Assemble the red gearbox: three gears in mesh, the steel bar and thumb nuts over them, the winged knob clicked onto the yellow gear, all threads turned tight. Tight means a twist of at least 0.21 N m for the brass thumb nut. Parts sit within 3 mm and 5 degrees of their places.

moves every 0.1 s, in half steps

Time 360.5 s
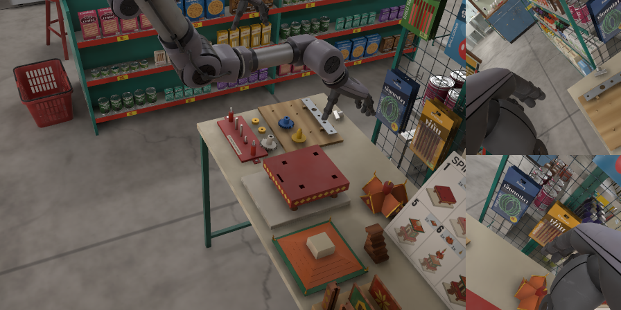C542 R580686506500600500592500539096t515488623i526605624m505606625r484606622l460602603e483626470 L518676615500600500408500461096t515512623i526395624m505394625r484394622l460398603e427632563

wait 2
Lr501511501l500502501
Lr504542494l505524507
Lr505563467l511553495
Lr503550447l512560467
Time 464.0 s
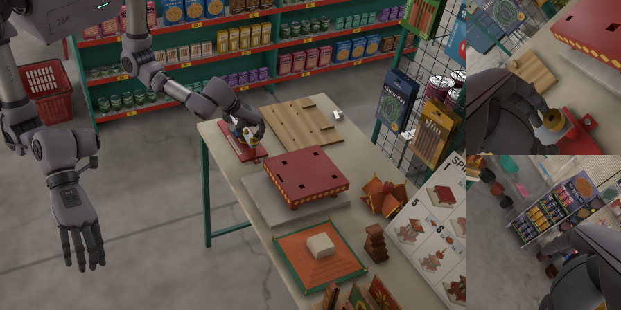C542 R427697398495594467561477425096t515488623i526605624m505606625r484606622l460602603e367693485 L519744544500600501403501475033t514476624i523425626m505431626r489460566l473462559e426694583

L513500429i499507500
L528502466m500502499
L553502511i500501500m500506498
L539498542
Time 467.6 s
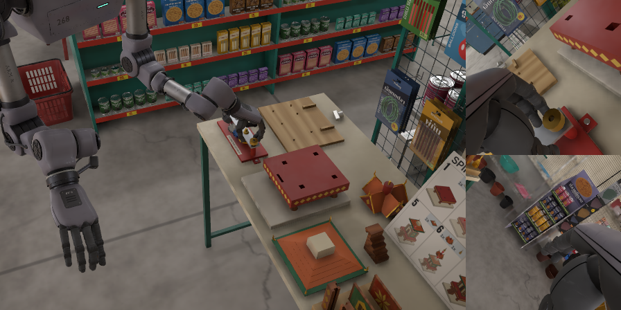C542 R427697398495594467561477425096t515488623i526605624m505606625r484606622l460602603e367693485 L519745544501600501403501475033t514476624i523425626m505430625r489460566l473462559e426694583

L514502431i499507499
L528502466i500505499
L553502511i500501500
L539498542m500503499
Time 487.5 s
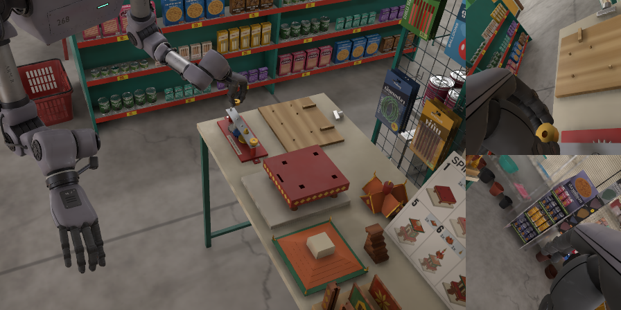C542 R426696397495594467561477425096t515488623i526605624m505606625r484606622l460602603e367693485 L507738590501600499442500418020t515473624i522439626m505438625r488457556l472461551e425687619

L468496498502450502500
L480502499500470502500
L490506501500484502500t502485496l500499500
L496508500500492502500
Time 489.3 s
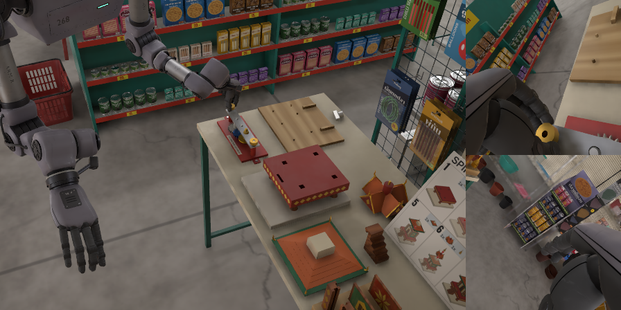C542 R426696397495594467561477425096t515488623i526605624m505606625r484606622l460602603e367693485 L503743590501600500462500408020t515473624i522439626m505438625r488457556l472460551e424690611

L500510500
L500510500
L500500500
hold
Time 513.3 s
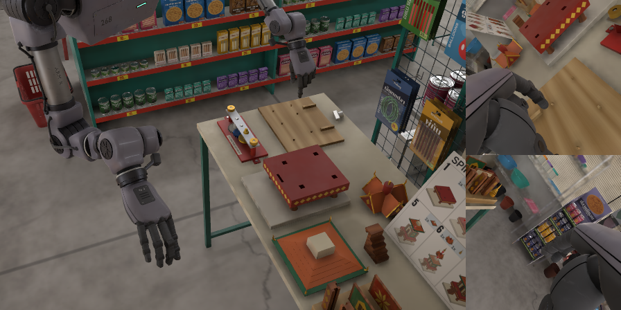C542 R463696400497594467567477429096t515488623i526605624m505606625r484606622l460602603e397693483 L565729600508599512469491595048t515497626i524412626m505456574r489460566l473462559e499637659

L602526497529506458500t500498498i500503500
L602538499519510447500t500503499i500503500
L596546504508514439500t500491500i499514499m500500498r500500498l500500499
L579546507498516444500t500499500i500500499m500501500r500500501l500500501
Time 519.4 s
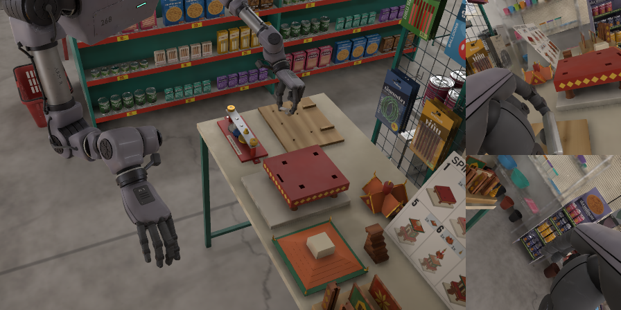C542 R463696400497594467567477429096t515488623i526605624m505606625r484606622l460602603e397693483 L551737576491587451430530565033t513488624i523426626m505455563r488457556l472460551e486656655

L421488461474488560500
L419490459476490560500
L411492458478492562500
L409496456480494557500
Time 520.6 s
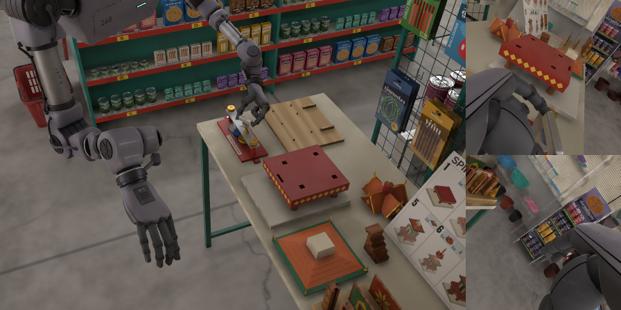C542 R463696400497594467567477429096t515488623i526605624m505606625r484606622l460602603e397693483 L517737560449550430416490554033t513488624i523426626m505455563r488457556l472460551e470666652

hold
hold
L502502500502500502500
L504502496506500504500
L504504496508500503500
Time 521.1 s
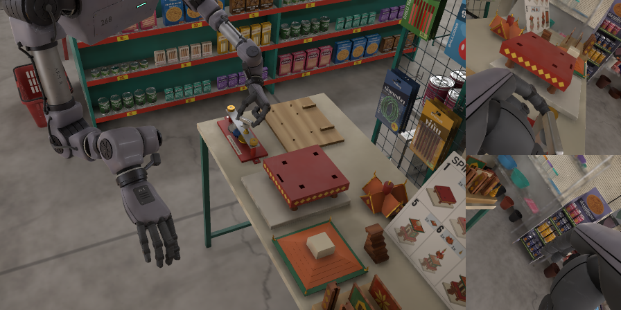C542 R463696400497594467567477429096t515488623i526605624m505606625r484606622l460602603e397693483 L518737560448551432417487554033t513488624i523426626m505455563r488457556l472460551e470667651

L504508498
L502512500
L500512500
L500512500
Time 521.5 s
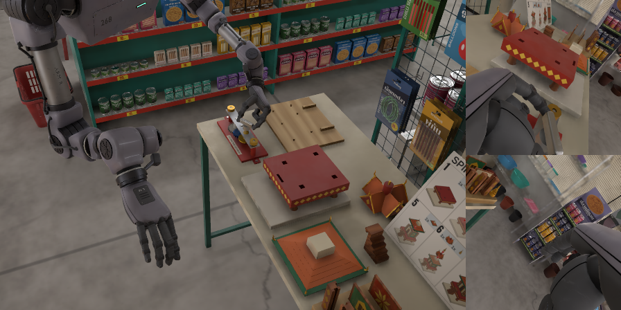C542 R463696400497594467567477429096t515488623i526605624m505606625r484606622l460602603e397693483 L518740559448552432417486554033t513488624i523426626m505455563r488457556l472460551e469669649

L500512500
L500512500
L500512500
L500510500
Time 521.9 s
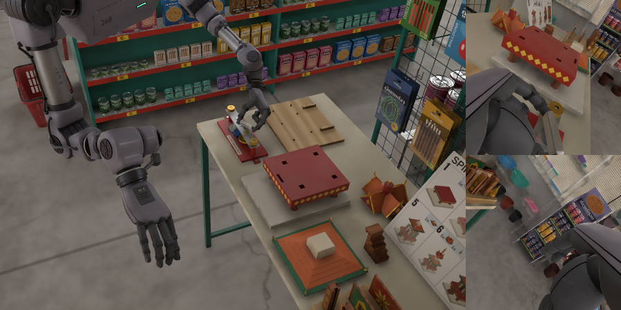C542 R463696400497594467567477429096t515488623i526605624m505606625r484606622l460602603e397693483 L518742559448552432417486554033t515489624i523427626m505455563r488457556l472460551e468671648

L500500500
L498498502
hold
hold
hold
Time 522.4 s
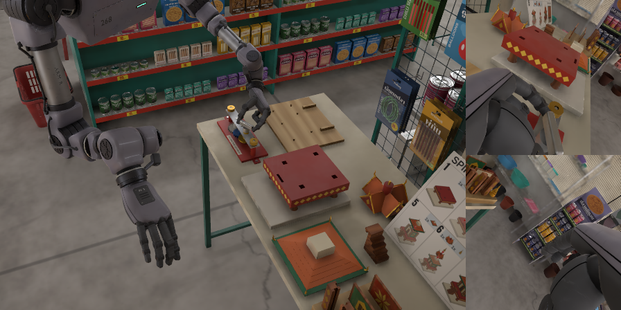C542 R463696400497594467567477429096t515488623i526605624m505606625r484606622l460602603e397693483 L518742559448552432417486554033t514489624i523427626m505455563r488457556l472460551e469670648

hold
Lt505474496i498525493
Lt502489499i499511498
Lt500501500i500499500
hold
Lt500501500
Li500500499
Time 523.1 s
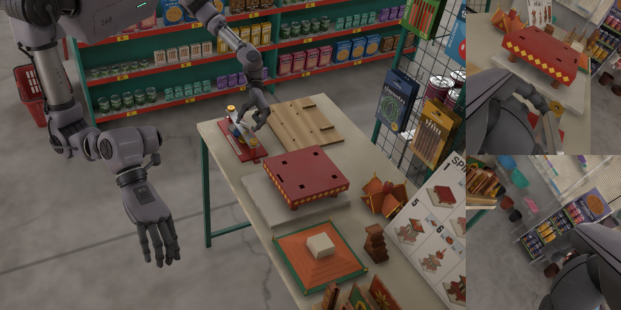C542 R463696400497594467567477429096t515488623i526605624m505606625r484606622l460602603e397693483 L518742559448552432417486554036t514491624i523424626m505455563r488457556l472460551e469670648

Lt500502500i500499500
Lt501505500i501493500m500501502r500501502l500501502
Lt501505500i501490500m500501506r500502506l500501504
Lt501502500i501493500r500503506l501502505
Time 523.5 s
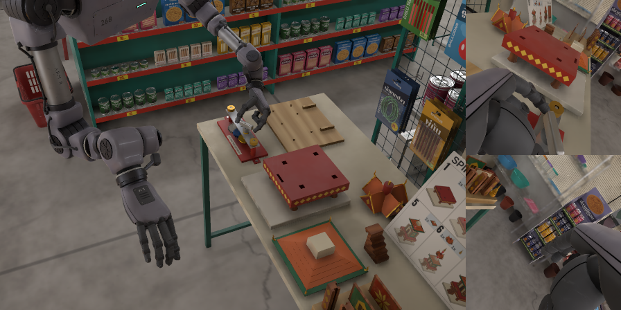C542 R463696400497594467567477429096t515488623i526605624m505606625r484606622l460602603e397693483 L518742560448552432417486554043t514495624i524418626m505456565r488458558l473461553e468670648

L500498500t500498500m500500506r500502507l500501505
Lt500497500m500500506r500501505l500501504
L500498500t500497500l500500503
L500490500m500500503
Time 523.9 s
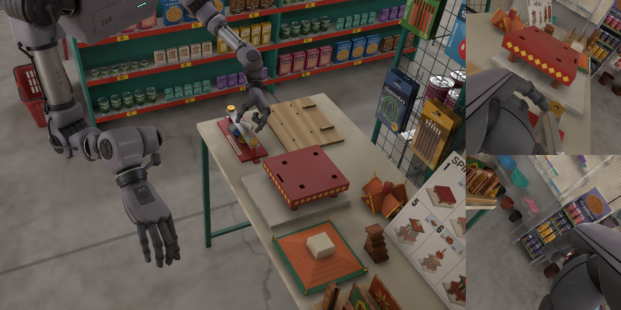C542 R463696400497594467567477429096t515488623i526605624m505606625r484606622l460602603e397693483 L518741559448552432417486554042t515493624i524415626m505456573r489460565l473462558e469670648

L500480500r500500501l500500501
L500472500
L500470500
L500480500
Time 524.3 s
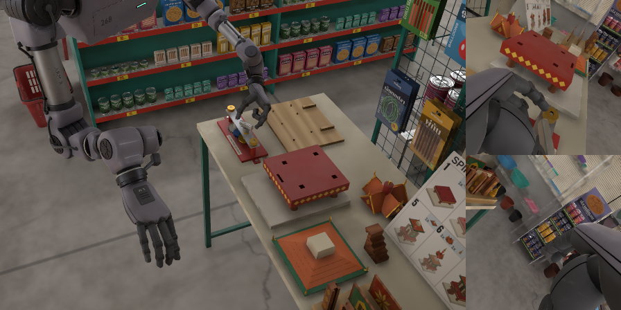C542 R463696400497594467567477429096t515488623i526605624m505606625r484606622l460602603e397693483 L518736560448552432417486554041t515492624i524415626m505456574r489460566l473462559e470666652

hold
L500498498
hold
Li500501500
Lt500497500i499505500
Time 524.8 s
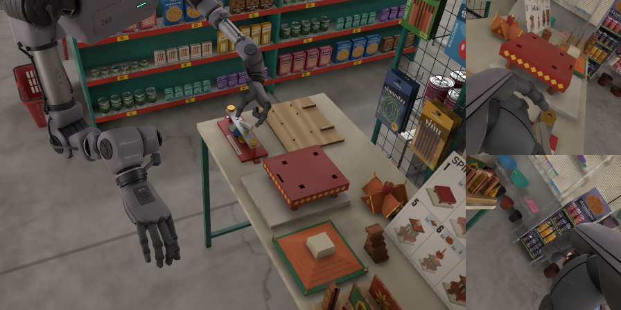C542 R463696400497594467567477429096t515488623i526605624m505606625r484606622l460602603e397693483 L518735559448552432417486554041t515492624i524415626m505456574r489460566l473462559e471666652

Lt500493500i499508500
Lt500490500i499510500
Lt500490500i499511500
Lt500492500i499511500
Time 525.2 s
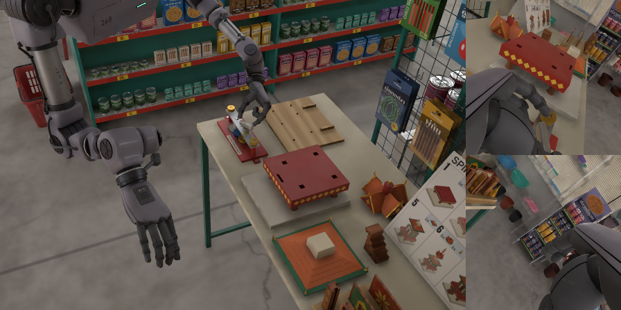C542 R463696400497594467567477429096t515488623i526605624m505606625r484606622l460602603e397693483 L518735559448552432417486554026t515483624i523426626m505456574r489460566l473462559e471666652

Lt500492500i499511500
Lt500491500i499511500
Lt500490500i499506500
Lt500490500i499506500
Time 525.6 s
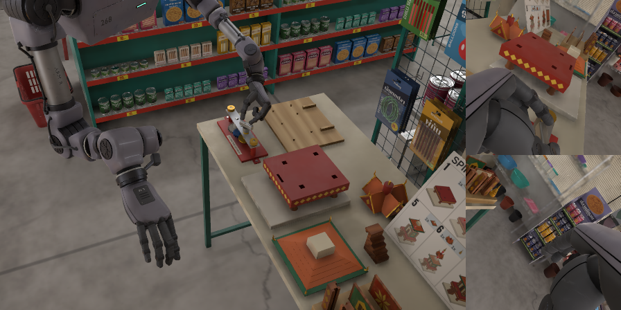C542 R463696400497594467567477429096t515488623i526605624m505606625r484606622l460602603e397693483 L518735559448552432417486554010t515472624i522439626m505456574r489460566l473462559e471666652

Lt501499500i500504499
Lt501492497i499513496m500500499r500500498l500500499
Lt500499500i500502500m500500501r500499500l500500501
Lt499497500r500500501l500500501
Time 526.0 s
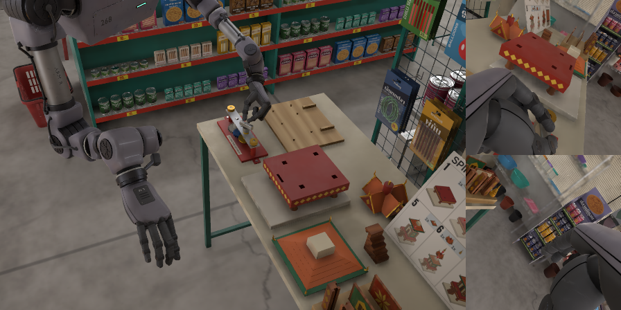C542 R463696400497594467567477429096t515488623i526605624m505606625r484606622l460602603e397693483 L518735559448552432417486554000t515465623i521448624m505456574r489460565l473462559e471666652

Lm500500501r500500501
Lt501497499i500503499l500500499
Lt502487496i499514494m500500497r500500497l500500497
L496502502502494504500t500499500i500498500m500500499r500501500l500500499
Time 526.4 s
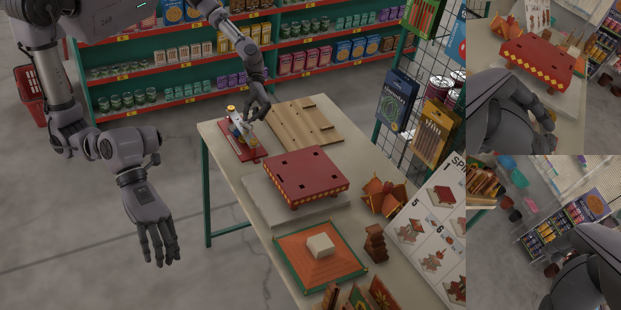C542 R463696400497594467567477429096t515488623i526605624m505606625r484606622l460602603e397693483 L518735559448552432417486554000t516462623i521449624m505456574r489460565l473462559e471666652

L494504504507488510500t499502502r500500501l500500501
L490506505509482515500m500500501
L490506505509482515500i500498501m500500501
L494508502505488510500
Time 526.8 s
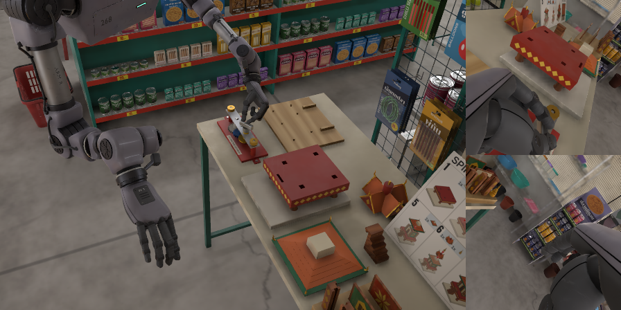C542 R463696400497594467567477429096t515488623i526605624m505606625r484606622l460602603e397693483 L516736560451551430413476544000t515464625i521443625m505456574r489460566l473462560e466666653

L496512502502494504500
L498516504
L494520506
L493524508t500499499i500497501
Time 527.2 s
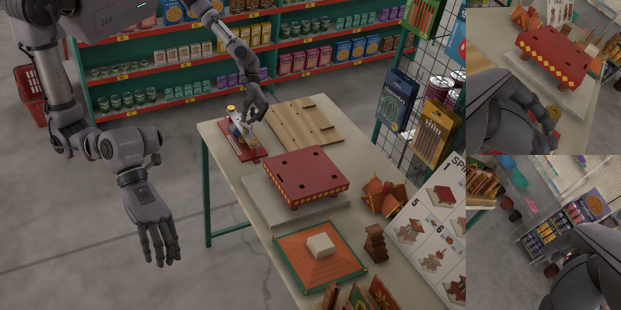C542 R463696400497594466567477429096t515488623i526605624m505606625r484606622l460602603e397693483 L517737560452550428412475541000t515465625i521447625m505456574r489460566l473462560e465667652

L491528511
L491528511t499498499i500495502
Lt499497499i501494502
L487526515506502502500i501492503
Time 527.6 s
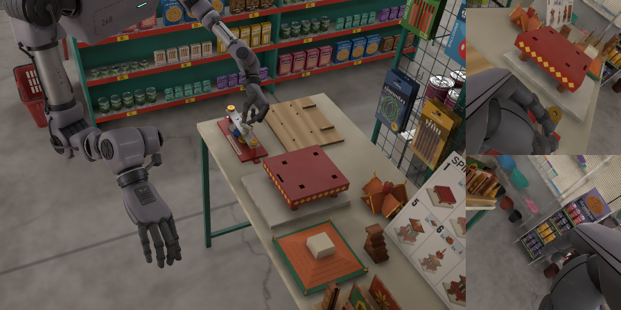C542 R464696400497594466567477429096t515488623i526605624m505606625r484606622l460602603e397693484 L517737559452549427412475541000t516466625i521448624m505456574r489460566l473462560e465667651

Lt498496499i501490503
Lt498496499i501490503
Lt498497499i501488503
L489514513t498501499i502483503
L491500509t497505499i502478503
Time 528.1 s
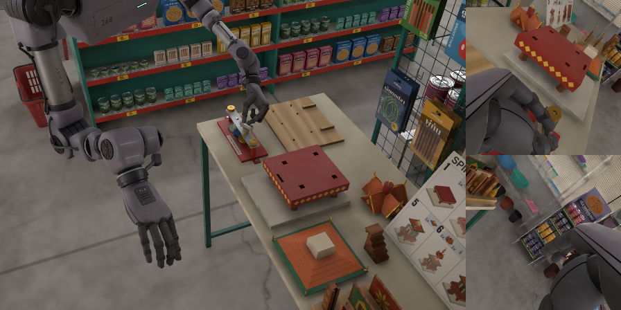C542 R464696400497594466567477429096t515488623i526605624m505606625r484606622l460602603e397693484 L517737559452549428412475541000t516464624i521446624m505456574r489460566l473462560e465667652

L492496506t497507499i502478502
Lt499507500i502482502
L502498500t501503500i501485501
L502498500t501501501i501489501
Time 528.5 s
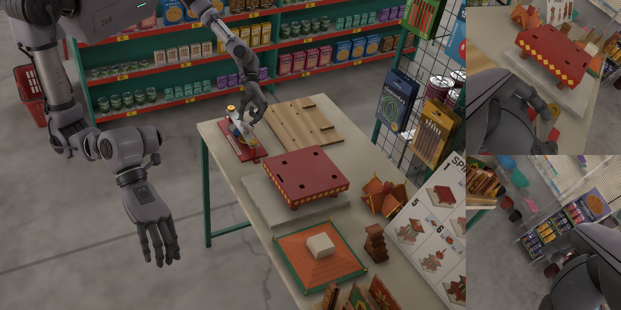C542 R463696400497594467567477429096t515488623i526605624m505606625r484606622l460602603e397693483 L516736560451550429413474541014t514472624i523429626m505456574r489460566l473462560e465666653

L500490500t501500501i500494501
L500478500i500500501
L502456500i499508500
L500436500i499511499
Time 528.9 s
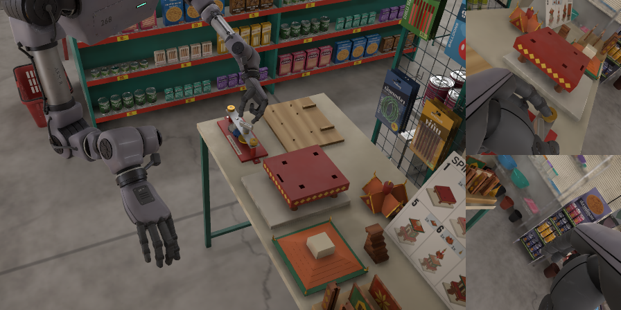C542 R463696400497594467567477429096t515488623i526605624m505606625r484606622l460602603e397693483 L516731560451551429413474541016t515472625i523426627m505456574r489460566l473462560e467662656

L500436500i499510499
L500452500
L498474498
L498490498
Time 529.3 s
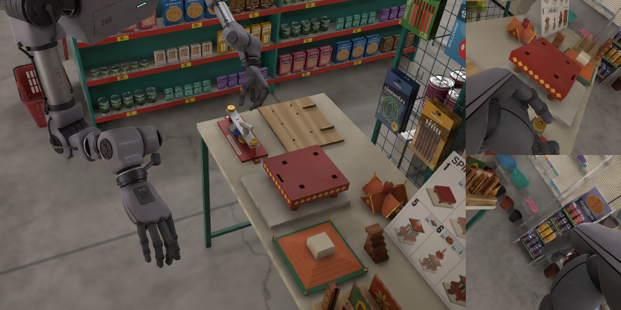C542 R463696400497594467567477429096t515488623i526605624m505606625r484606622l460602603e397693483 L516721560451551429413474541011t515472625i522435626m505456574r489460566l473462560e474651662

hold
hold
hold
hold
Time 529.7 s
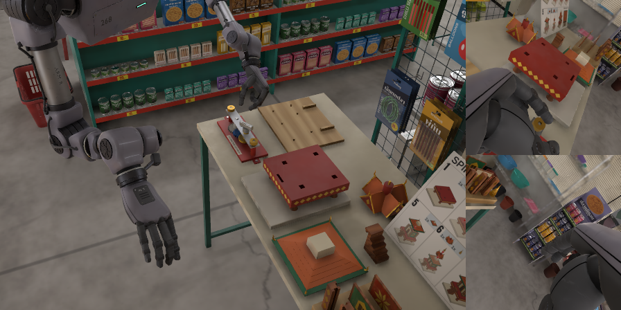C542 R463696400497594467567477429096t515488623i526605624m505606625r484606622l460602603e397693483 L516721560451551429413474541011t515472625i522436626m505456574r489460566l473462560e474651662

hold
hold
hold
hold
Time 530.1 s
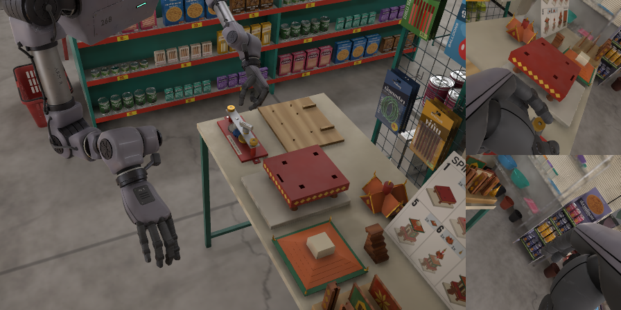C542 R463696400497594467567477429096t515488623i526605624m505606625r484606622l460602603e397693483 L516721560451551429413474541011t515472625i522436626m505456574r489460566l473462560e474651662

done
